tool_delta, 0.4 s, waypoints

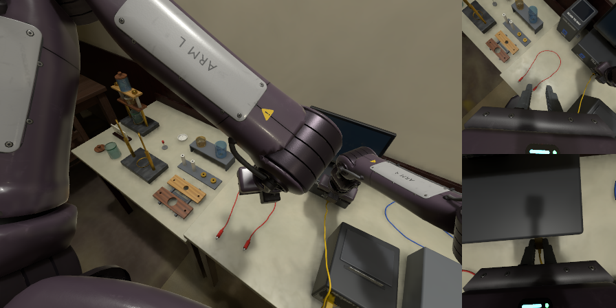R 372 683 416, 17 96 22, 82 -1 -57, 15. L 66 418 281, -5 92 40, 99 0 11, 28. Base. Camera 735, 0 73 69, 100 0 0

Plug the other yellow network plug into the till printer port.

R504500500501504501485 L502502502499500501500 B500500500
